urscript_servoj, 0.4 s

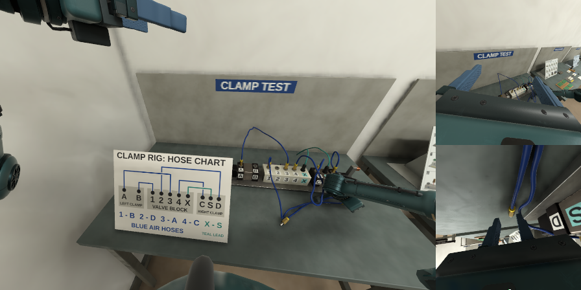R joints 63 68 -99 86 36 -77 -55, 418 -586 31, 6 -71 -70, 100 10 -1, 34. L joints 83 32 -26 120 -111 78 28, 441 66 602, 67 -72 -18, -74 -68 -3, 110. Torso joints 454. Base. Camera 117 -8 578, 81 -7 -58, -9 -100 0
servoj([1.1035, 1.1910, -1.7226, 1.5047, 0.6295, -1.3475, -0.9659]) # right
rq_move(176) # right
servoj([1.4410, 0.5621, -0.4575, 2.0869, -1.9295, 1.3650, 0.4851]) # left
rq_move(0) # left
set_torso([0.454])
set_base([0.000, 0.000, 0.0000])

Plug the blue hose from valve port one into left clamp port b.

servoj([1.0750, 1.1475, -1.7260, 1.4425, 0.6245, -1.3131, -0.9535]) # right
servoj([1.4418, 0.5590, -0.4611, 2.0838, -1.9325, 1.3639, 0.4843]) # left
set_base([0.000, 0.000, 0.0001])
